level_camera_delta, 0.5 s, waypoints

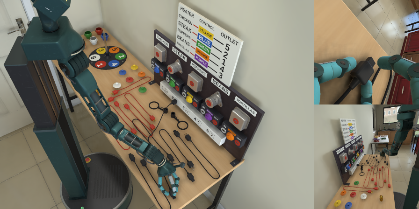R 92 1285 586, 29 62 -73, -69 -39 -61, 38, tips 0 -27 152, 24 14 152, -24 14 152. Base. Camera 1308, 1 73 68, 100 -1 0

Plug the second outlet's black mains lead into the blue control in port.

R499503500501500501486t500507502i493496501m507496501 B500500500
